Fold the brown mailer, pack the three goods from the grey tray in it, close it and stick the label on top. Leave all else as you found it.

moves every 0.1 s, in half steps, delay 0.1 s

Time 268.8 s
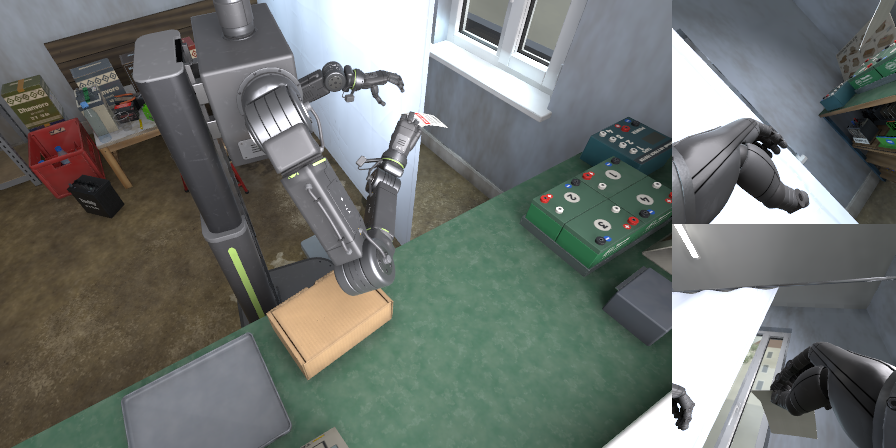C549 R532651469533514593531405504000t513531604i519538603m506543606r492536547l482535542e499654357 L529671531557582509419557488058t513496604i517425606m503425605r490425602l477423591e413667516

B489504439
B488504434
B488504430
B487504426
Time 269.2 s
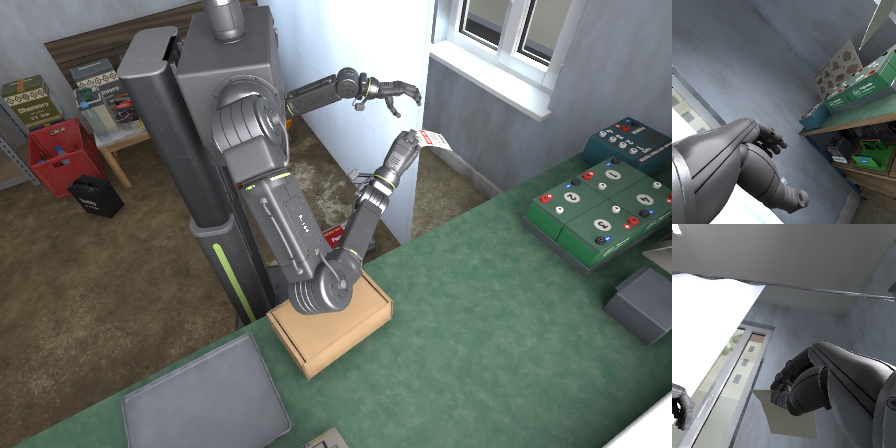C549 R531651450550514585531405498000t513532604i520539603m506543606r492536547l482535542e478654347 L540671511557582498418557503058t513496604i517425606m503425605r490425602l477423591e422667518

B487504423
B486505420
B486505418
B485505417
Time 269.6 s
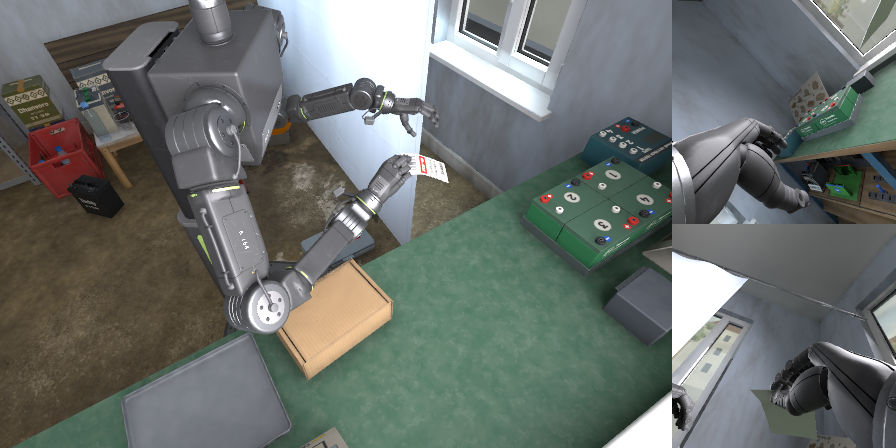C549 R525651426569514571530405490000t513532604i520539603m506543606r492536547l482535542e450654339 L548671484555582484421557523058t513496604i517425606m503425605r490425602l477423591e435667518

B485505417
B486505417
B486505419
B486505421
